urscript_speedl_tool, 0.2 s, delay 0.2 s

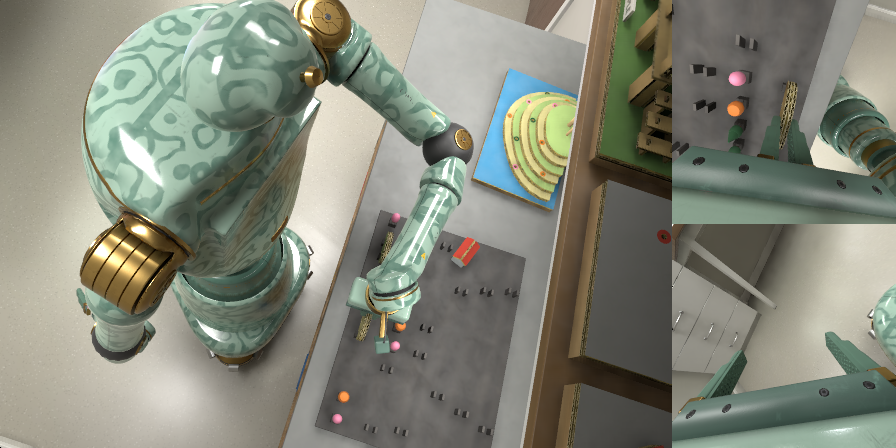R -447 1415 319, -57 53 63, 81 47 34, 110. L 184 1030 200, -1 100 -1, -95 -1 30, 11. Base. Camera 1945, 11 93 35, 99 -11 0

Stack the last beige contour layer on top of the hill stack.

speedl(in_tool([0.000, 0.000, 0.000, 0.00, 0.00, 0.00]), a=5) # right
rq_move(0) # right
speedl(in_tool([0.000, -0.041, -0.150, -0.25, 0.65, -0.18]), a=5) # left
rq_move(234) # left
set_base([0.000, 0.000, 0.00])
